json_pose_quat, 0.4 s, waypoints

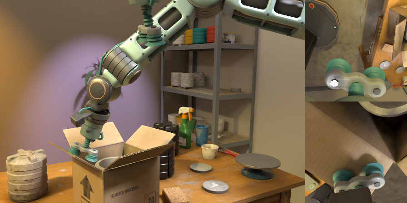R 715 -167 225, 34 1 -94, -92 -21 -34, 40. L 468 28 507, -5 -27 -96, 57 -80 19, 40. Camera 325 493 478, 28 -95 -14, -96 -29 0
{"right": {"position": [0.715, -0.167, 0.225], "rotation": [0.114, -0.765, 0.620, -0.130], "gripper": 0.040}, "left": {"position": [0.468, 0.028, 0.507], "rotation": [0.123, 0.946, 0.294, -0.066], "gripper": 0.040}}

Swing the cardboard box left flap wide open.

{"right": {"position": [0.667, -0.185, 0.294], "rotation": [0.114, -0.765, 0.620, -0.131]}}
